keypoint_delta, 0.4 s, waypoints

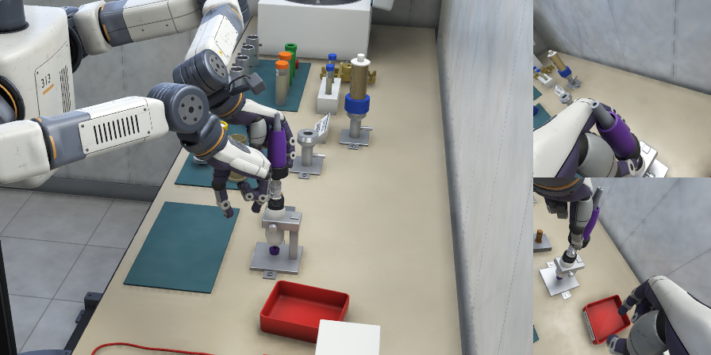R -22 682 1168, 1 100 0, 93 -1 37, 17, tips 15 24 124, 15 69 126, 7 43 74, -10 40 66, -21 39 60. L 33 696 1342, 26 94 -22, -65 0 -76, 31, tips 15 -23 124, 24 -70 125, 6 -70 125, -10 -43 55, -22 -42 50. Camera 897, 1 47 88, 100 -2 0

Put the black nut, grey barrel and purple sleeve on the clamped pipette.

R500500500t500499500i500500500m500500500r500500500l500500500 L503523498505503516485503493t503468489i498516495m500517493r500501500l500500500
